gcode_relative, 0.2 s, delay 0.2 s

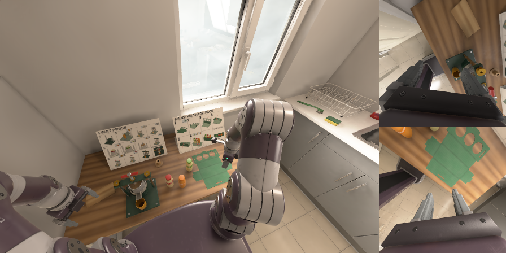R 287 -335 247, -1 0 -100, 74 -67 -1, 46. L 289 339 268, 1 0 -100, 81 -59 0, 94. Base. Camera 18 -28 881, 67 -24 -71, -34 -94 0

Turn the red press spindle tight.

M2
